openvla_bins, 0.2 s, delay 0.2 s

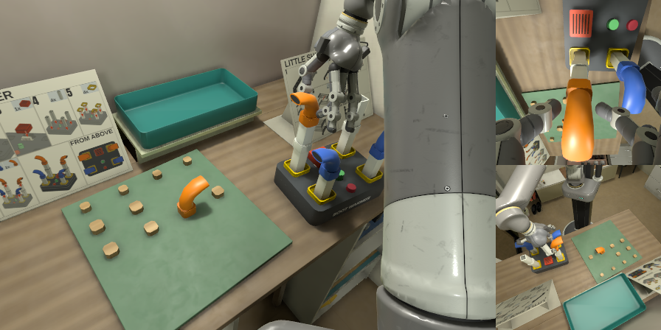R 161 -153 784, -31 77 55, 48 63 -61, 47, tips 0 -36 176, 30 105 171, 0 34 178, -30 104 171. Camera 706, 8 -72 -69

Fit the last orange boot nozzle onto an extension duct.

130 105 106 128 128 128 85 128 128 128 128 132 125 128 128 128 128 132 125
